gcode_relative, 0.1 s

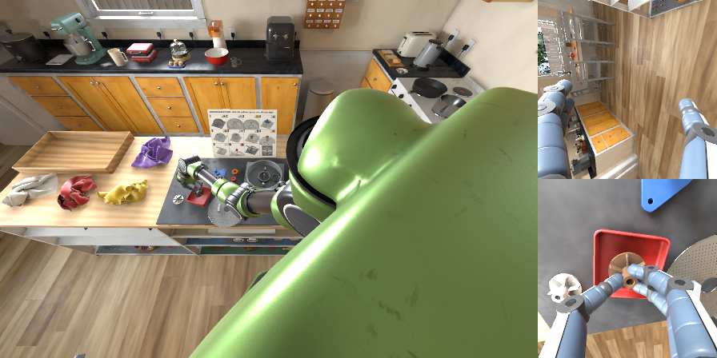R 692 -227 78, -7 -5 -100, -84 -54 8, 6, tips 0 -12 145, 12 9 146, -12 13 147. L 408 408 266, 71 41 -57, -49 -28 -82, 126, tips 0 75 145, 12 -74 147, -12 -74 147. Base. Head -54 56. Camera 76 -57 922, 33 -45 -83, -81 -59 0

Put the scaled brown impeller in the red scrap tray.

T1 G91 G1 X0.0 Y0.0 Z-7.6 A0.0 B0.0 C0.0 S0.0
